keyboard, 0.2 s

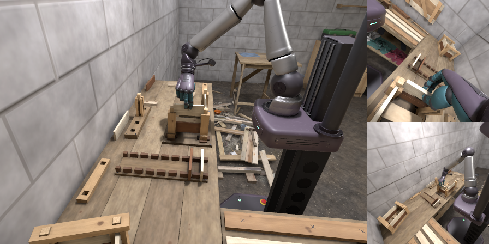R 36 433 872, 1 100 0, -13 0 -99, 5, tips 15 37 124, 24 57 125, 6 58 125, -10 43 56, -22 42 50. Base. Camera 606, 1 51 86, 100 -3 0

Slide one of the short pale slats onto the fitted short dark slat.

> a1 f20 q1 x5
